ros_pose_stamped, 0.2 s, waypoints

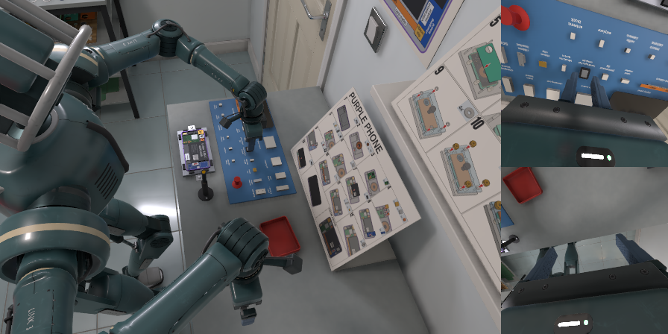R 358 -320 282, 0 0 -100, 0 -100 0, 110. L 502 196 48, 0 0 -100, 1 100 0, 26. Base. Camera 302 -531 1004, 16 55 -82, 97 -22 4
right_pose: {position: {x: 0.3584, y: -0.3196, z: 0.2815}, orientation: {x: -1.000, y: 0.000, z: 0.000, w: 0.000}}
right_gripper: {position: 0.1100}
left_pose: {position: {x: 0.5025, y: 0.1960, z: 0.0485}, orientation: {x: -0.007, y: -1.000, z: 0.001, w: 0.001}}
left_gripper: {position: 0.0255}
base: {forward: 0.0000, left: 0.0000, turn_left: 0.000}

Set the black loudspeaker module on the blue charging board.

right_pose: {position: {x: 0.3585, y: -0.3196, z: 0.2814}, orientation: {x: -1.000, y: 0.000, z: 0.000, w: 0.000}}
left_pose: {position: {x: 0.5024, y: 0.1959, z: 0.0375}, orientation: {x: -0.003, y: -1.000, z: -0.002, w: -0.004}}
base: {forward: 0.0001, left: 0.0000, turn_left: 0.000}
